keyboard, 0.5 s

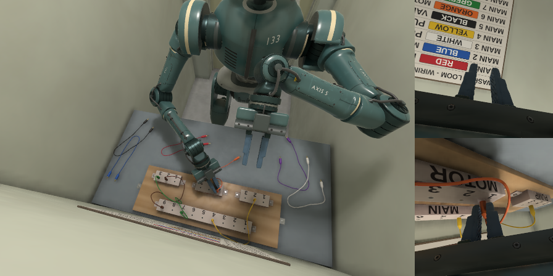R -18 850 169, 38 68 -62, 85 0 52, 10. L 78 454 154, -19 56 -80, 97 -1 -24, 22. Base. Camera 906, -6 90 43, 100 6 0

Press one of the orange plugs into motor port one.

R> f7 w1 i1 x9
